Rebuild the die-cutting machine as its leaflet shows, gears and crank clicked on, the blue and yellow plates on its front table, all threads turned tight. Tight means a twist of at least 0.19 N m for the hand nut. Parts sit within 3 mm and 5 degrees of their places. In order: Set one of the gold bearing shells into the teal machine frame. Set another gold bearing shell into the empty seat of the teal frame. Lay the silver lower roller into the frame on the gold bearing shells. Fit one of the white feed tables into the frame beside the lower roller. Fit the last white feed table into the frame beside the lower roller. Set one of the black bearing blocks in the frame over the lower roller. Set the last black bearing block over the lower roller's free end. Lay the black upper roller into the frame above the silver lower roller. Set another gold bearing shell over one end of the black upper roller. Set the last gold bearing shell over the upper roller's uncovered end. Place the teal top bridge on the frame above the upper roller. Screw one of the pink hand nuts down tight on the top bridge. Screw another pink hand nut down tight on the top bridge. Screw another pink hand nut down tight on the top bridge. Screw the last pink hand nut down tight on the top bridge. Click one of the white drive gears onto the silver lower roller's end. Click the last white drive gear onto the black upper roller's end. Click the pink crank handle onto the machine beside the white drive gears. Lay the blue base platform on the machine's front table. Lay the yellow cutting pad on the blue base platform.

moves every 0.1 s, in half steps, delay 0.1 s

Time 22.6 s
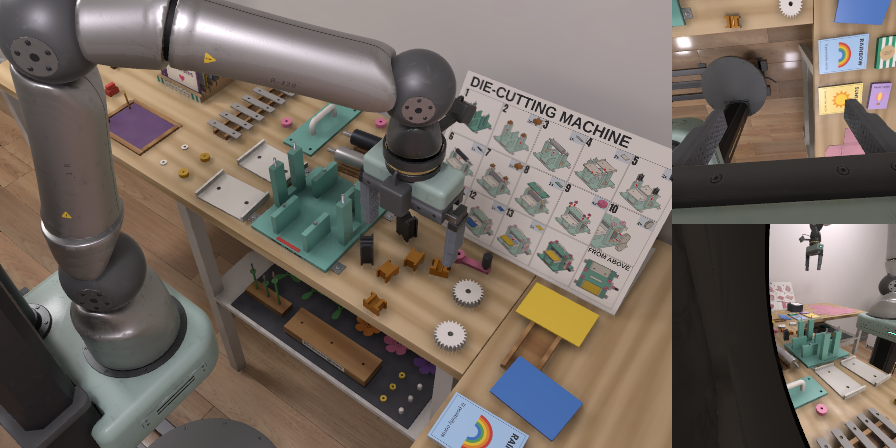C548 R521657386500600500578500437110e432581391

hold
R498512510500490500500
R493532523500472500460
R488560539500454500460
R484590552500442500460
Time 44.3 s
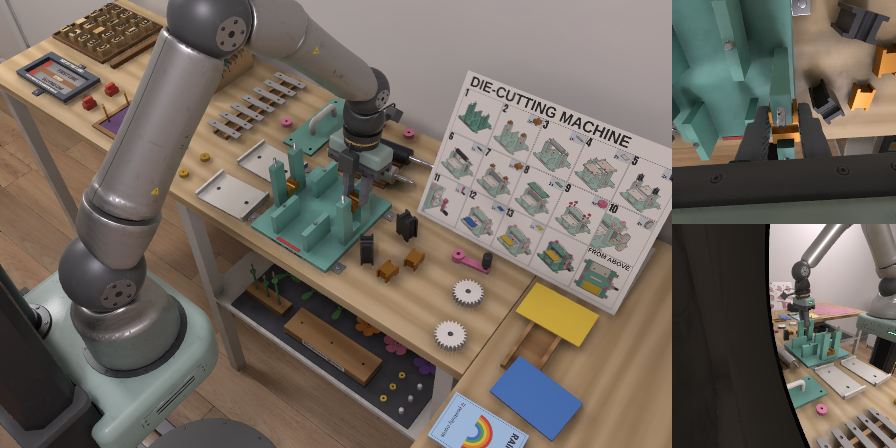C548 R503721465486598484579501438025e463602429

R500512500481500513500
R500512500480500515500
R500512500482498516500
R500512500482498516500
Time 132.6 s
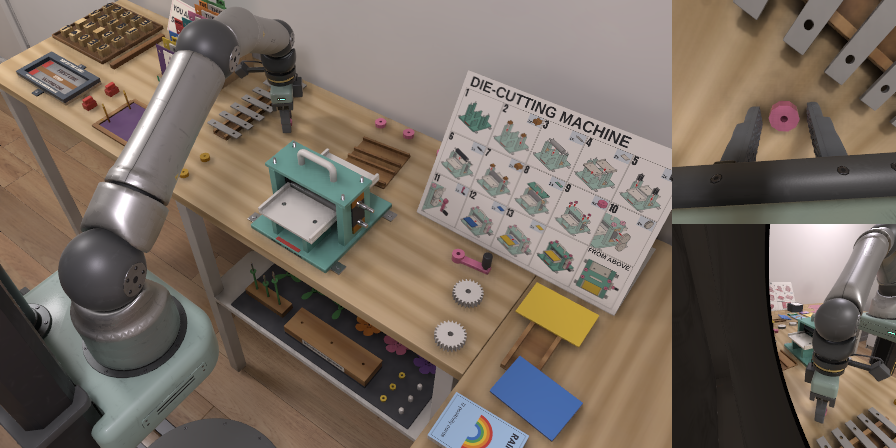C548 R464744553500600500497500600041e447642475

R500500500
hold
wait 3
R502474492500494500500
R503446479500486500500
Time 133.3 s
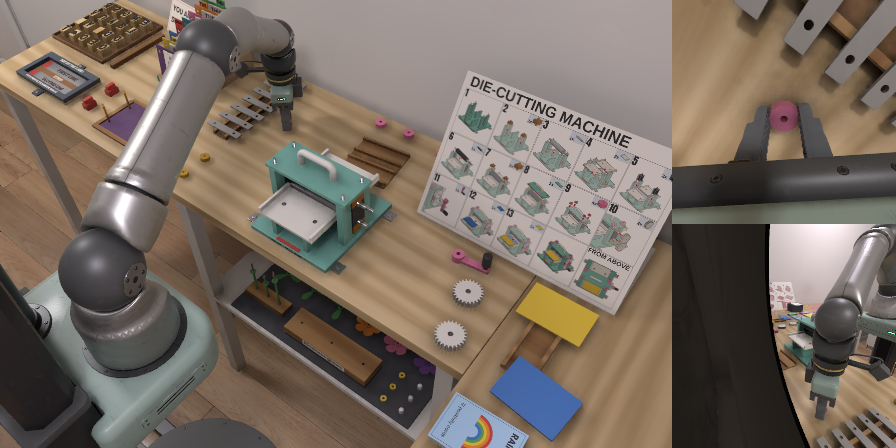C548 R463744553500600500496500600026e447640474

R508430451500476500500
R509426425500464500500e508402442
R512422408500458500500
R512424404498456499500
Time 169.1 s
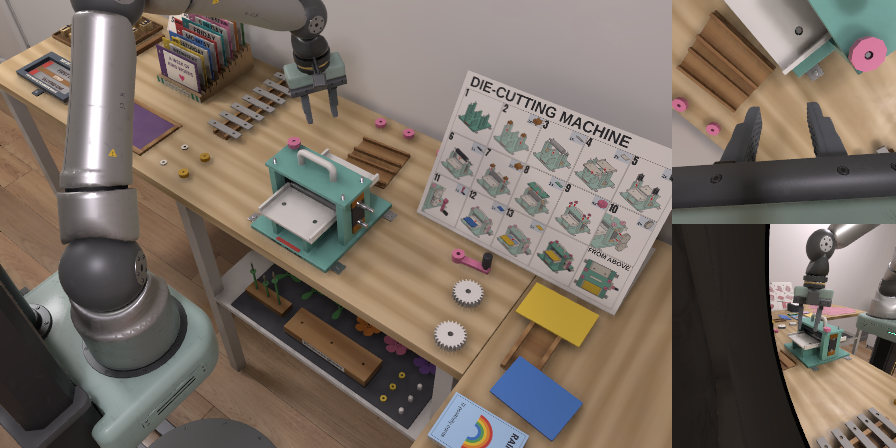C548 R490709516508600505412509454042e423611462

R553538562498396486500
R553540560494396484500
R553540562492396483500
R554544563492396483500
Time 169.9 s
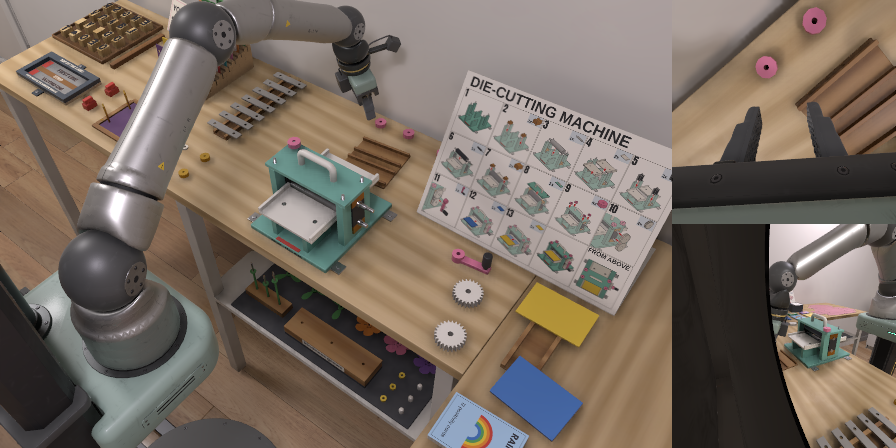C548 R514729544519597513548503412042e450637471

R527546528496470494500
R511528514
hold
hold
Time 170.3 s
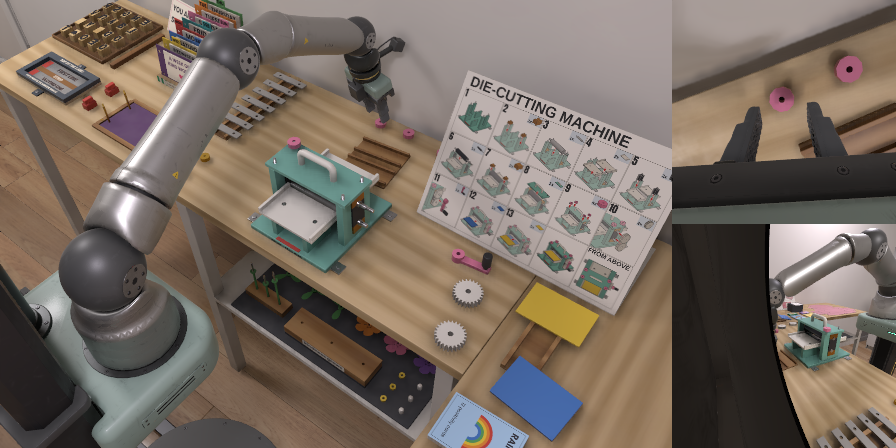C548 R517735547519597514559500420042e454645473

hold
R502520505
R505538509
R507542508
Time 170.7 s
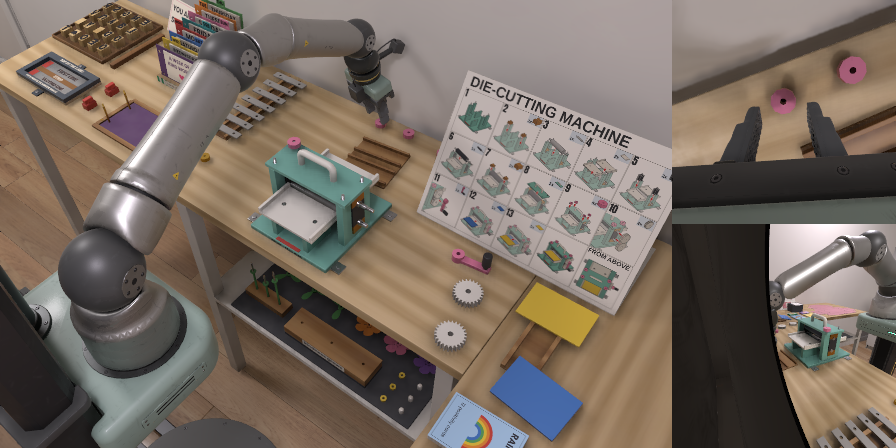C548 R518739548519597514559500419042e455649473

R506530505
R504518502
hold
hold
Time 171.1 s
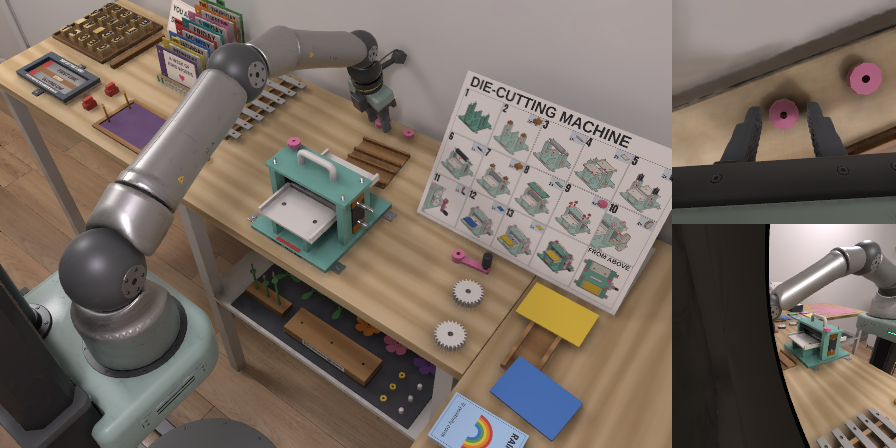C548 R519744549519597514559500419042e456653474

R499500502500500500476
hold
R500500500
hold
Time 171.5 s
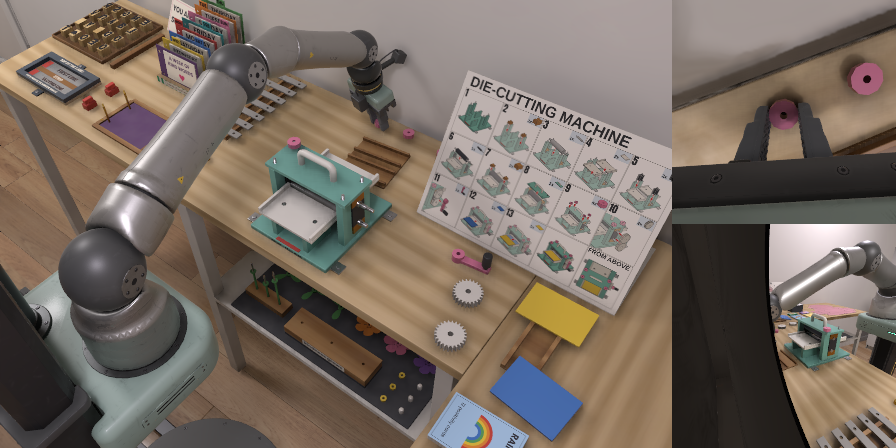C548 R519744549519597514559500419026e456653474

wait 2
R499476493497486501490
R496454480493470501500
R493444450487442500500
R486448421479414501500
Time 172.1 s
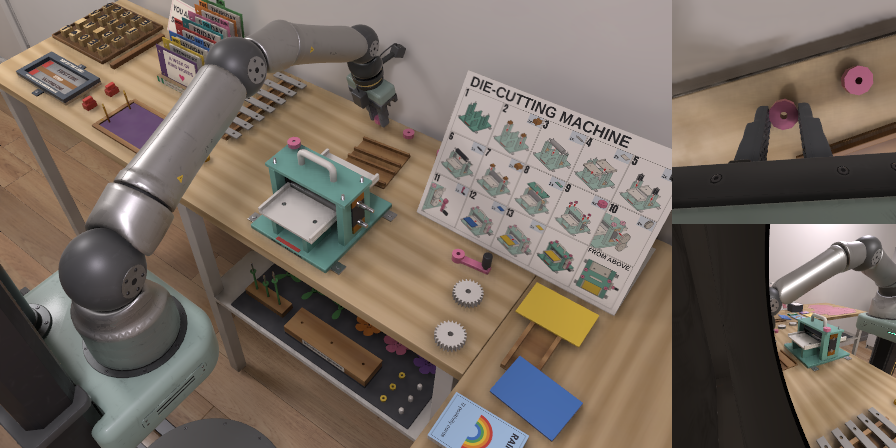C548 R518737546517598514572497431026e457643470

R483448408478402505500e515410445
R482452406481398507500
R483454404483396508500
R483454404487396509500
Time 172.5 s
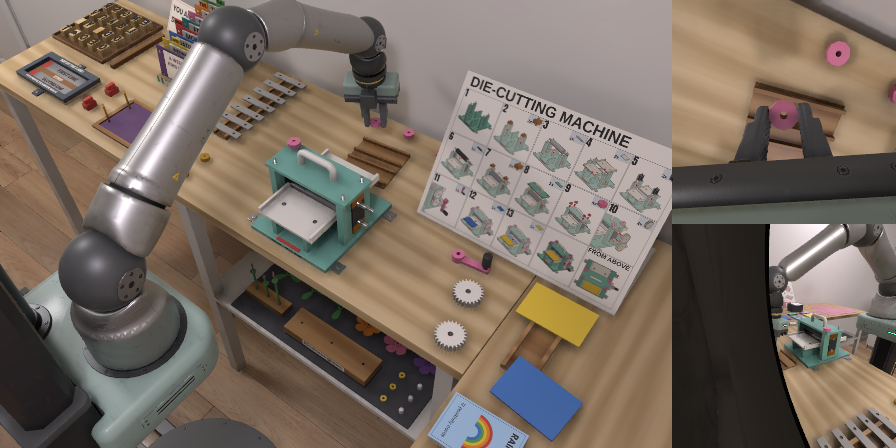C548 R515726526506600508600494500026e462624457

R482456406490398511500
R482458406492398512500
R483458404493396514500
R483458404497396516500
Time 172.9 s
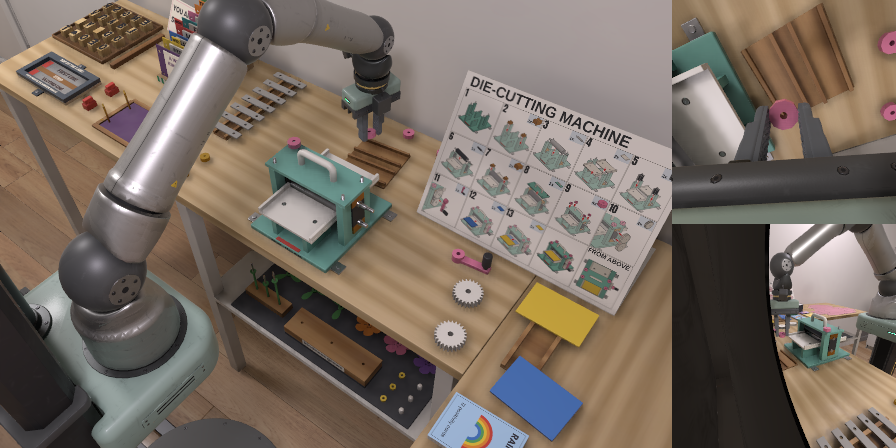C548 R511716505494600501570503571026e467611440

R482458401502398519500
R483458399504398520500
R484462397509400519500
R484470402509410519500e498468433
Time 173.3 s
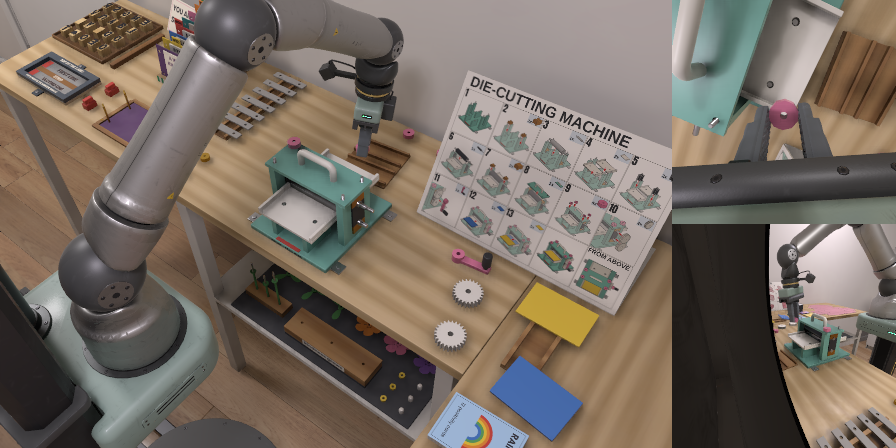C548 R507707483483598494498506600026e469603422

R488492426505442513500e497482459
R493514459501476507500
R497516483
hold
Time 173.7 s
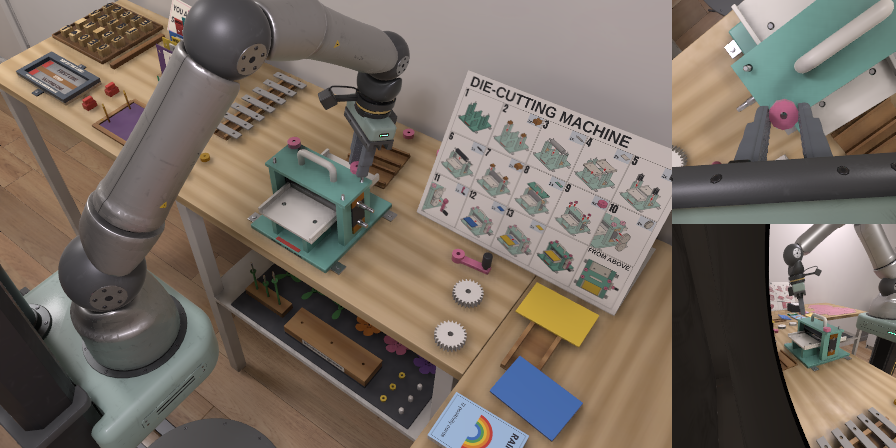C548 R505706469478597490462501593026e469600416

R502500501500500500500
hold
hold
R504502502
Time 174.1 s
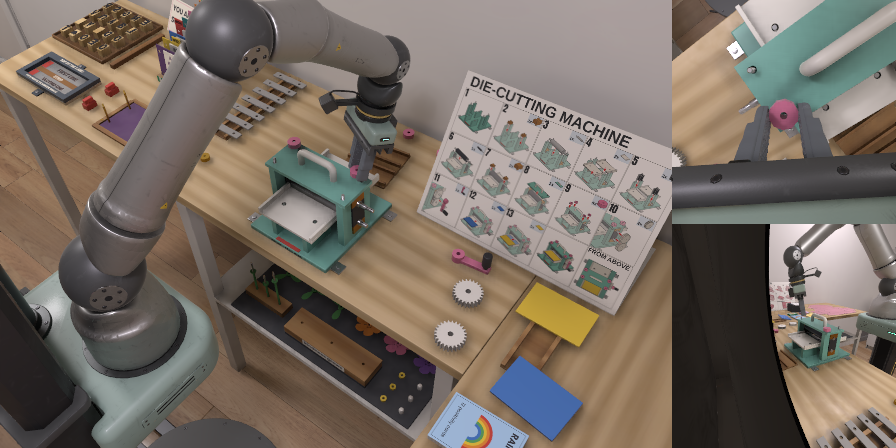C548 R505706469478597490462501592026e469601416

R508504502502500501500
R510504502
R510504502
R507506503501500498500
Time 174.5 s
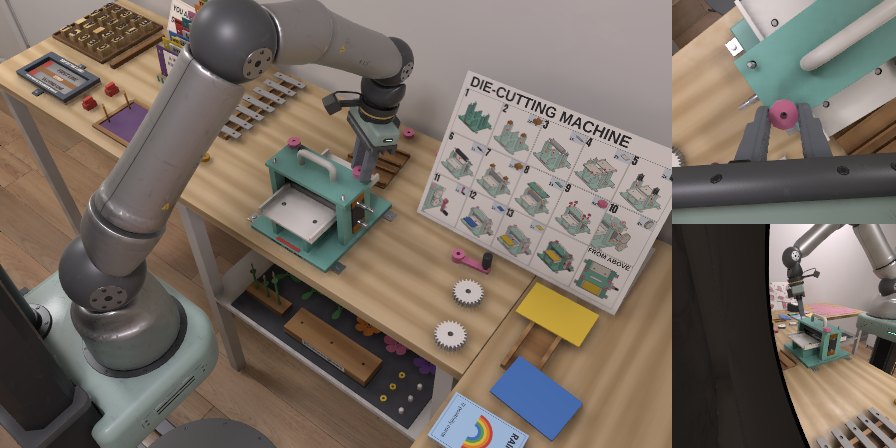C548 R506707469477597491462500593026e471602417

R504510502
R500512500
R500512500
R500510500
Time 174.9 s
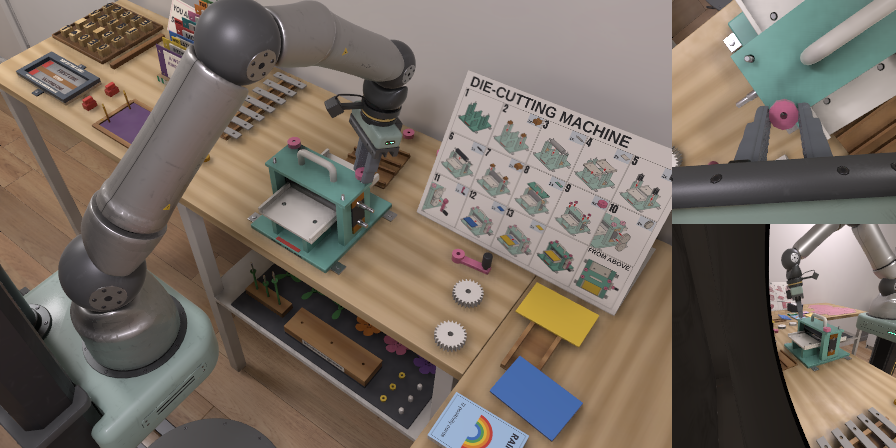C548 R507709470478597491462500593026e472603417

hold
R500500500
hold
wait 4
R500500500500500500510
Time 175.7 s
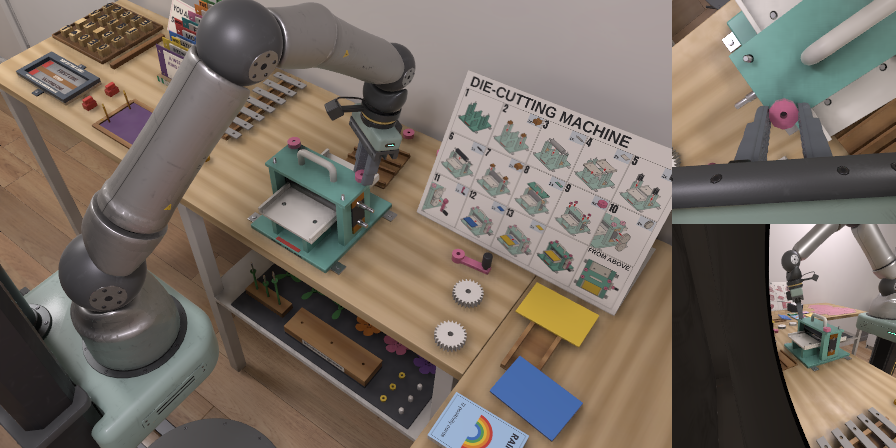C548 R507710470478597491462500593025e472603417

R500500500500500500509
hold
hold
R500500500503500495500
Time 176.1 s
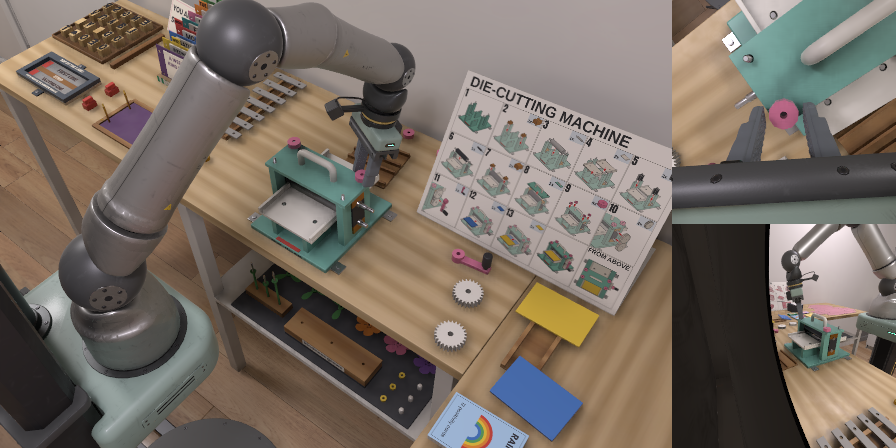C548 R507710470478597491462500593034e472603417

R500502500510500474500
R498504499516510457487
R498502499508550468500
R498502499502590490500
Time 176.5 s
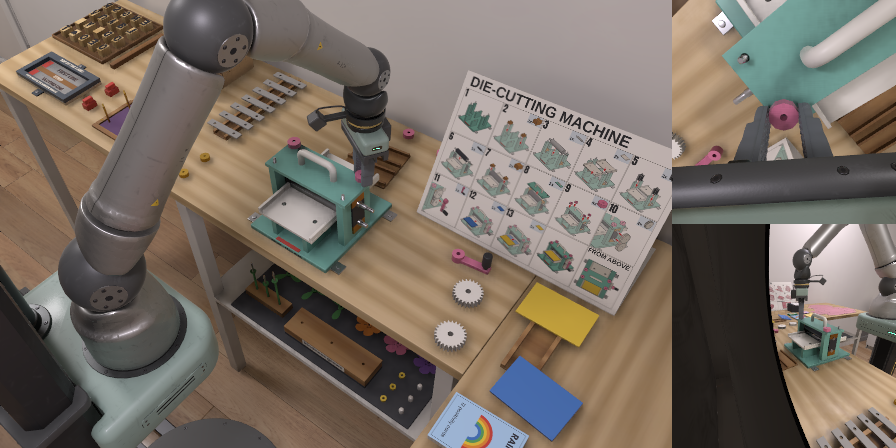C548 R507710470500600500478500598025e462595416

R500502500500608500500
R500502500499610502496
R500502500500610500500
R500502500500610500500
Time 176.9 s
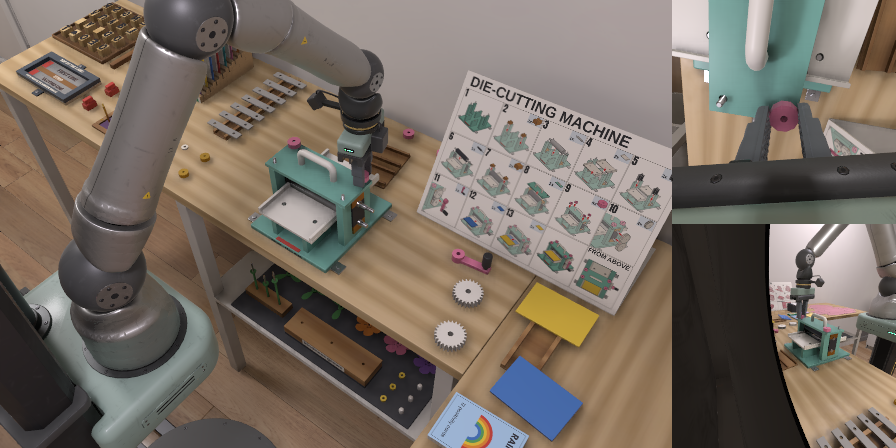C548 R507710470500600500557500582025e457594420

R500502500499610502500
R500502500500608500500
R502500501500608500500
R502500501500610500500
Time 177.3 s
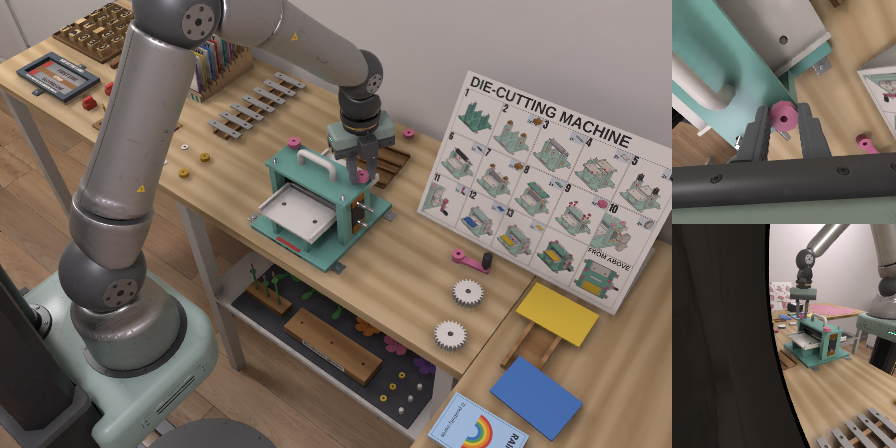C548 R507711469500600500599500512025e453594425

R502500501500610500500
R502500501500608500500
R502500501500608500500
R503500499500608500500
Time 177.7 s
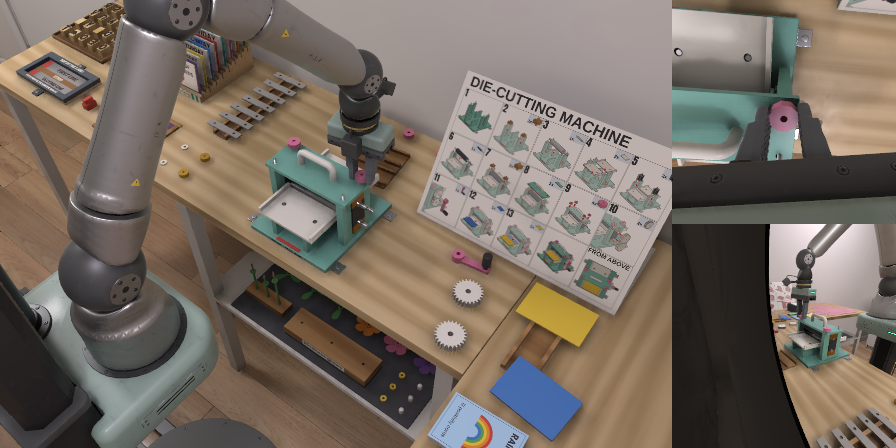C548 R507711469500600500575500434025e449594430

R503500499500610500500
R503500499500610500500e477506529
R503500499500608500500
R503500499500608500500
